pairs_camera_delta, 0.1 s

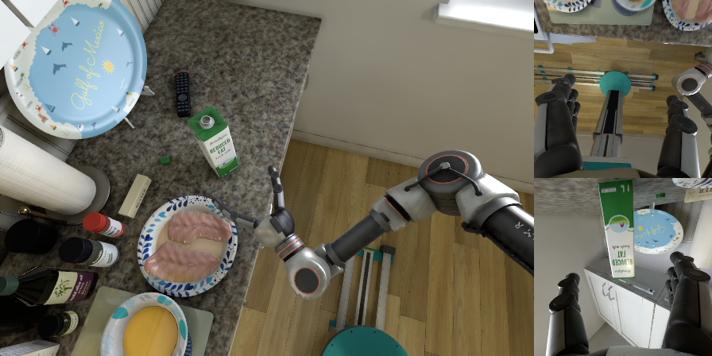R -47 25 610, -58 -75 31, -82 54 -20, 126, tips 0 -75 145, 23 74 147, 0 74 147, -23 74 147. L -25 328 270, 2 37 93, 27 -90 35, 126, tips 0 76 145, 23 -74 147, 0 -74 147, -23 -74 147. Camera 712, -2 -37 -93

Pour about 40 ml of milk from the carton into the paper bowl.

R: position x=-2 y=-3 z=+1 rotation rx=-0.1 ry=-0.1 rz=+0.0 grip=-1 thumb thumb_x=+0 thumb_y=+5 thumb_z=+0 index index_x=+0 index_y=-5 index_z=+0 middle middle_x=+0 middle_y=-5 middle_z=+0 ring ring_x=+0 ring_y=-5 ring_z=+0 | L: position x=-3 y=+4 z=+1 rotation rx=+0.3 ry=-0.6 rz=+0.2
